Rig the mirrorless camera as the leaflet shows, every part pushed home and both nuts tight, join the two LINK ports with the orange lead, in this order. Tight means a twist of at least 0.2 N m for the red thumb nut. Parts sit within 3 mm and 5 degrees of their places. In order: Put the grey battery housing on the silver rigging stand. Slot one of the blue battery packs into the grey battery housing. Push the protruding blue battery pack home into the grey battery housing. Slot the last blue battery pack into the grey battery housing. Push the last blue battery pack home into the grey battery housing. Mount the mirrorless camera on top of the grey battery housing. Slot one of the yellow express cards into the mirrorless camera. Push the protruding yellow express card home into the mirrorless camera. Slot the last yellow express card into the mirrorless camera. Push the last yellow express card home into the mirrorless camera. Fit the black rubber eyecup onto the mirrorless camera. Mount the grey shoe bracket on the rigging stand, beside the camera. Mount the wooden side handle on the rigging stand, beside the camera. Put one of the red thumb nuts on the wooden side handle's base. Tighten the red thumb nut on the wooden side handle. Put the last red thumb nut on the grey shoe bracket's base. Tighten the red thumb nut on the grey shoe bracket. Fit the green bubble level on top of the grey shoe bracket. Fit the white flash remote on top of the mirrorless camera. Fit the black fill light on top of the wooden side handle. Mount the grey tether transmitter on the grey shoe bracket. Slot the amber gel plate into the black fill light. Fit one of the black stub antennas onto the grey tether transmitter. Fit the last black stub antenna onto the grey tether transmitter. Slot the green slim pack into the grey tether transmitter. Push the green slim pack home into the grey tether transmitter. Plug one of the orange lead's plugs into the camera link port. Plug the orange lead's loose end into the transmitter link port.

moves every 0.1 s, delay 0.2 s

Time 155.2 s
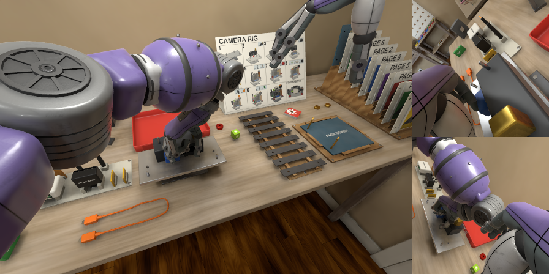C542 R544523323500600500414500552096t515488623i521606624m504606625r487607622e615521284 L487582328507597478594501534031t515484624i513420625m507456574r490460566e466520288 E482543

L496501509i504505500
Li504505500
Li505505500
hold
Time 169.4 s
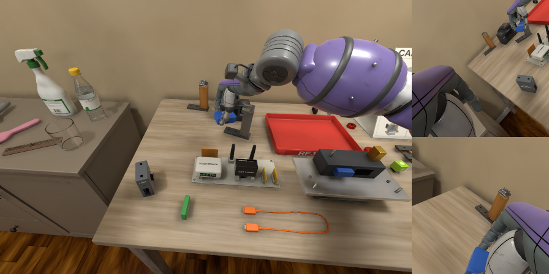C542 R513566348475597492468500595020t515522624i515569625m506545562r490543556e601535299 L413523277500600500464500407030t515484624i515423625m507456574r490460566e382517199 E482543

R526476455499484500500
R526475455499484500500
R525475457499484500500
R528477457499483500500
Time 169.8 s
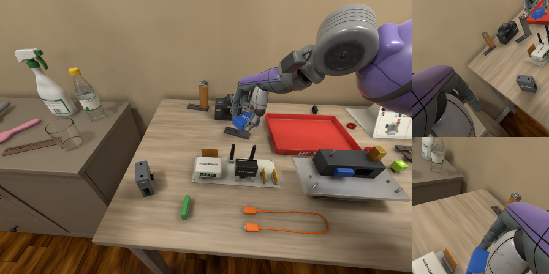C542 R524557330478597486448500585020t514522624i515569625m506545562r490543556e614529285 L413523277500600500464500407030t515484624i515423625m507456574r490460566e382517199 E482543

R532483458499482500500
R537491462499481500500e521489448
R542502469499480500500
R545512477499481501500
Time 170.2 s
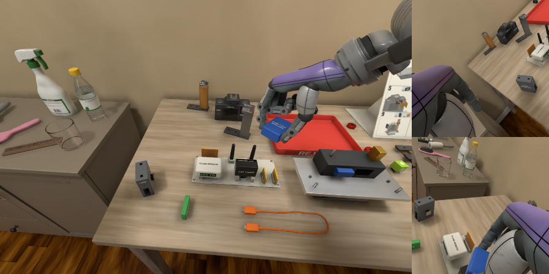C542 R538550312483597481429501570020t514522625i515569625m506545562r490543556e624523266 L413523277500600500464500407030t515484624i515423625m507456574r490460566e382517199 E482543

R548522484499482500500
R548527489499484500500
R548530492499484500500
R547530493499484500500e501503484
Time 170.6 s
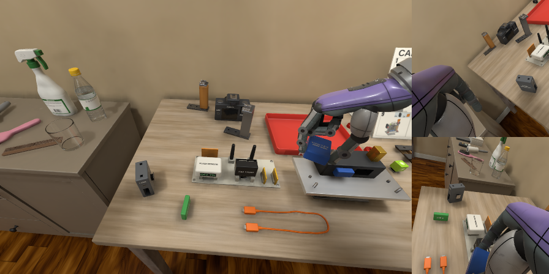C542 R557558305487596477413501550020t514522625i515569625m506545562r490543556e628521247 L413523277500600500464500407030t515484624i515423625m507456574r490460566e382517199 E482543

R547530492500484500500e501505487
R547530492500485499500
R546530492500485499500
R545529494500485499500
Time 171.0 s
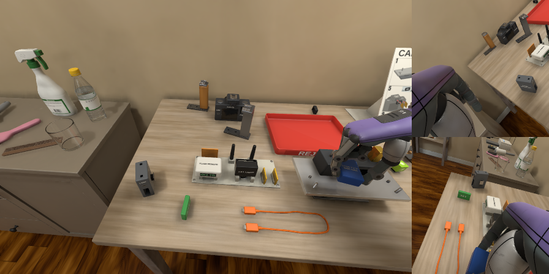C542 R576570302492596474405500530020t514522625i515569625m506545562r490543556e628522241 L413523277500600500464500407030t515484624i515423625m507456574r490460566e382517199 E482543

R542527498500486499500
R534522503500488499500
R519512509
R506503512
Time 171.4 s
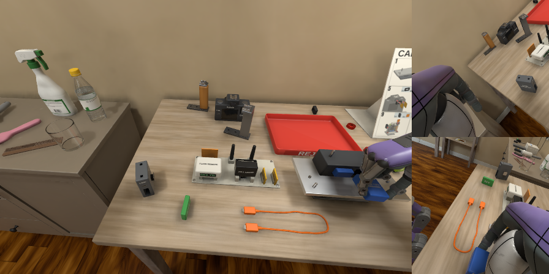C542 R594582301497596472401500511020t514522625i515569625m506545562r490543556e628523244 L413523277500600500464500407030t515484624i515423625m507456574r490460566e382518199 E482543

hold
hold
hold
E494500
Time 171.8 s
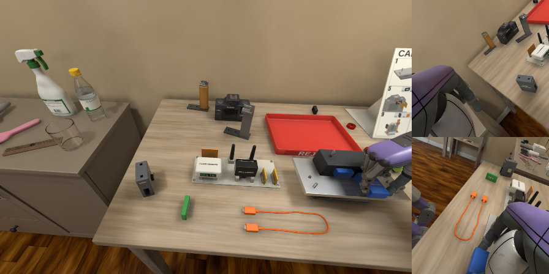C542 R595582304498596472400501509020t514522625i515569625m506545562r490543556e628523247 L413523277500600500464500407030t515484624i515423625m507456574r490460566e382518199 E482543

R500500501500499500500 E474500
E442500
E412500
E395500
E400500
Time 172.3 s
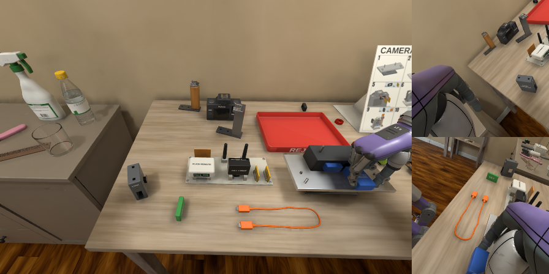C542 R585583315502596472400501495020t514522625i515569625m506545562r490543556e625523264 L408523265500600500476500403030t515484624i515423625m507456574r490460566e387517183 E474543

E424500
hold
hold
hold
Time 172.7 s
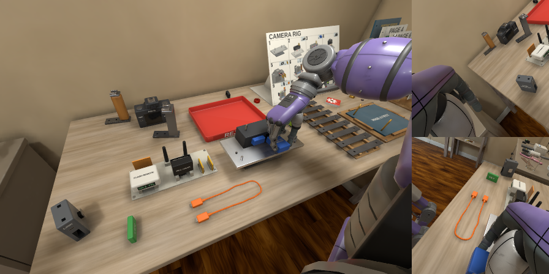C542 R547583341512596475410501457020t514522625i515569625m506545562r490543556e603523308 L402523226500600500515500401030t515484624i515423625m507456574r490460566e414518143 E452543

hold
hold
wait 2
R500499501502501501500
R500499502503502501500
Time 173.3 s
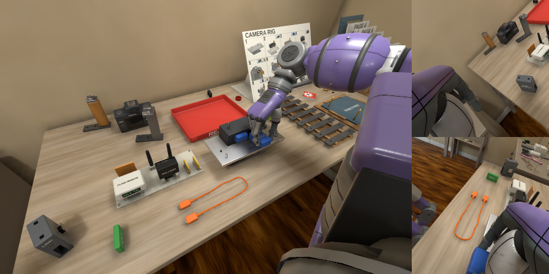C542 R543583342513596476411501454020t514522625i515569625m506545562r490543556e600523312 L403523222500600500519500402030t515484624i515423625m507456574r490460566e418518140 E450543

R499499502
R499499503
R498500504
R498500503
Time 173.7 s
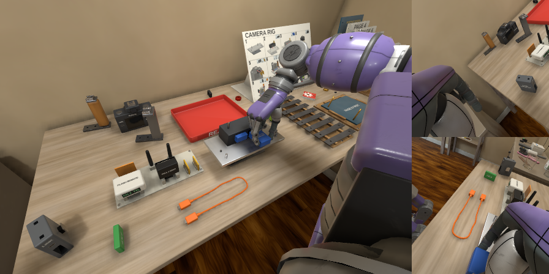C542 R542582343512597478411501455020t514522625i515569625m506545562r490543556e600523312 L403523222500600500519500402030t515484624i515423625m507456574r490460566e418518140 E450543

R498500503
R499499503
R499500502
hold
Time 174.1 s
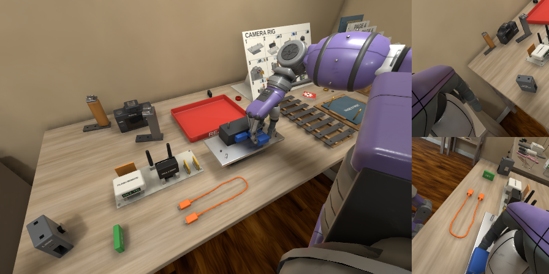C542 R541582345512597478411501455020t514522625i515569625m506545562r490543556e600523313 L403523222500600500519500402030t515484624i515423625m507456574r490460566e418518140 E450543

hold
hold
R499500502
R498499505
R497499506
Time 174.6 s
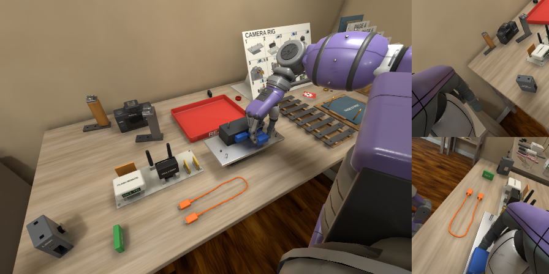C542 R541582345512597478411501455020t514522625i515569625m506545562r490543556e599523313 L403523222500600500519500402030t515484624i515423625m507456574r490460566e418518140 E450543

R496500506
R497500506
R497500506
hold
